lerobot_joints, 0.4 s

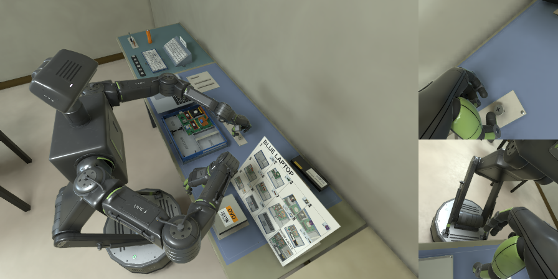R joints 98 52 -107 102 128 -90 -110, 352 -223 896, 0 0 -100, -91 41 0, 56, tips 15 11 124, 24 82 126, 6 83 125, -10 40 66, -22 39 60. L joints 82 12 -94 62 -129 65 -111, 657 51 836, -1 0 -100, -99 -14 1, 15, tips 17 -26 106, 17 -67 107, 6 -43 74, -10 -41 66, -22 -39 60. Torso joints 367. Base. Camera 275 -644 1737, 18 61 -77, 95 -31 -2
{"right_j1.pos": 98.3, "right_j2.pos": 51.7, "right_j3.pos": -107.3, "right_j4.pos": 102.3, "right_j5.pos": 128.1, "right_j6.pos": -90.4, "right_j7.pos": -109.8, "right_grip.pos": 59, "right_thumb_x.pos": 14.9, "right_thumb_y.pos": 11.2, "right_thumb_z.pos": 124.4, "right_index_x.pos": 23.8, "right_index_y.pos": 82.2, "right_index_z.pos": 125.7, "right_middle_x.pos": 6.4, "right_middle_y.pos": 82.7, "right_middle_z.pos": 125.1, "right_ring_x.pos": -10.2, "right_ring_y.pos": 40.1, "right_ring_z.pos": 65.7, "right_little_x.pos": -21.8, "right_little_y.pos": 39.0, "right_little_z.pos": 59.7, "left_j1.pos": 81.6, "left_j2.pos": 11.6, "left_j3.pos": -93.5, "left_j4.pos": 61.6, "left_j5.pos": -129.1, "left_j6.pos": 64.7, "left_j7.pos": -110.9, "left_grip.pos": 16, "left_thumb_x.pos": 17.1, "left_thumb_y.pos": -25.5, "left_thumb_z.pos": 106.5, "left_index_x.pos": 17.2, "left_index_y.pos": -67.4, "left_index_z.pos": 107.3, "left_middle_x.pos": 6.5, "left_middle_y.pos": -43.5, "left_middle_z.pos": 74.2, "left_ring_x.pos": -9.6, "left_ring_y.pos": -40.6, "left_ring_z.pos": 66.0, "left_little_x.pos": -21.6, "left_little_y.pos": -38.7, "left_little_z.pos": 59.9, "t1.pos": 367.4, "forward.pos": 0.0, "left.pos": 0.0, "turn_left.pos": 0.0}

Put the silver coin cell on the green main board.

{"right_j1.pos": 98.3, "right_j2.pos": 51.7, "right_j3.pos": -107.3, "right_j4.pos": 102.3, "right_j5.pos": 128.1, "right_j6.pos": -90.4, "right_j7.pos": -109.8, "right_grip.pos": 59, "right_thumb_x.pos": 14.9, "right_thumb_y.pos": 10.9, "right_thumb_z.pos": 124.4, "right_index_x.pos": 23.6, "right_index_y.pos": 82.9, "right_index_z.pos": 125.8, "right_middle_x.pos": 6.4, "right_middle_y.pos": 82.7, "right_middle_z.pos": 125.6, "right_ring_x.pos": -10.3, "right_ring_y.pos": 39.8, "right_ring_z.pos": 64.8, "right_little_x.pos": -21.5, "right_little_y.pos": 38.9, "right_little_z.pos": 59.7, "left_j1.pos": 80.5, "left_j2.pos": 11.7, "left_j3.pos": -94.1, "left_j4.pos": 61.6, "left_j5.pos": -129.8, "left_j6.pos": 63.4, "left_j7.pos": -110.8, "left_grip.pos": 15, "left_thumb_x.pos": 17.1, "left_thumb_y.pos": -25.5, "left_thumb_z.pos": 106.5, "left_index_x.pos": 17.2, "left_index_y.pos": -67.5, "left_index_z.pos": 107.3, "left_middle_x.pos": 6.5, "left_middle_y.pos": -44.0, "left_middle_z.pos": 74.6, "left_ring_x.pos": -9.7, "left_ring_y.pos": -40.6, "left_ring_z.pos": 66.0, "left_little_x.pos": -21.5, "left_little_y.pos": -38.7, "left_little_z.pos": 60.0, "t1.pos": 367.4, "forward.pos": 0.0, "left.pos": -0.1, "turn_left.pos": 0.0}
